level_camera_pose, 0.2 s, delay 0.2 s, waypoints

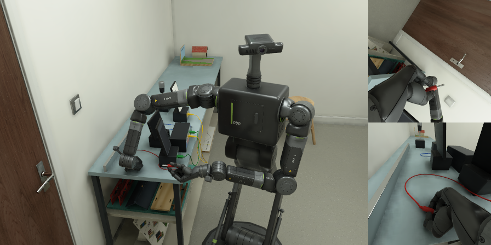R -359 1081 1477, -42 85 31, 60 0 80, 2, tips 18 34 106, 19 57 108, 7 45 65, -10 42 58, -21 41 53. L -102 880 1207, -82 -48 31, 54 -83 13, 0, tips 14 -36 124, 16 -58 126, 7 -45 63, -10 -43 56, -22 -42 50. Base. Camera 1078, -2 47 88, 100 5 0
R410770619458585531560500580002t500500500i500500500m500500500r500500500l500500500 L474720552418452531554417513000t500500500i500500500m500500500r500500500l500500500 B500500500

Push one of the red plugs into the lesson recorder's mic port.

R410770619458585531560500580000t502518489i504483489m500500499l500500499 L474720552419452532554417512000t505473488i506529485l501501500 B499500500
